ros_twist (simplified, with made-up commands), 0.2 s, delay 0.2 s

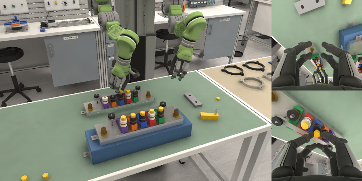R 429 -181 110, -16 -18 -97, 75 -66 0, 13, tips 18 -14 146, 18 15 146, -18 5 146, -18 -6 146. L 457 95 170, -4 -24 -97, 98 -18 0, 26, tips 18 21 146, 18 -21 147, -18 -20 146, -18 21 147. Base. Camera 1384 -276 680, -84 16 -52, 19 98 0

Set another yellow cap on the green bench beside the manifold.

right_twist: {linear: {x: 0.000, y: 0.001, z: -0.019}, angular: {x: 0.00, y: 0.00, z: 0.00}}
right_gripper: {position: 0.000}
right_thumb: {thumb_x: 0.000, thumb_y: 0.000, thumb_z: 0.000}
right_index: {index_x: 0.000, index_y: 0.000, index_z: 0.000}
right_middle: {middle_x: 0.000, middle_y: 0.000, middle_z: 0.000}
right_ring: {ring_x: 0.000, ring_y: 0.000, ring_z: 0.000}
left_twist: {linear: {x: 0.000, y: 0.000, z: 0.000}, angular: {x: 0.00, y: 0.00, z: 0.00}}
left_gripper: {position: 0.026}
left_thumb: {thumb_x: 0.000, thumb_y: 0.000, thumb_z: 0.000}
left_index: {index_x: 0.000, index_y: 0.000, index_z: 0.000}
left_middle: {middle_x: 0.000, middle_y: 0.000, middle_z: 0.000}
left_ring: {ring_x: 0.000, ring_y: 0.000, ring_z: 0.000}
cmd_vel: {linear: {x: 0.000, y: 0.000}, angular: {z: 0.00}}
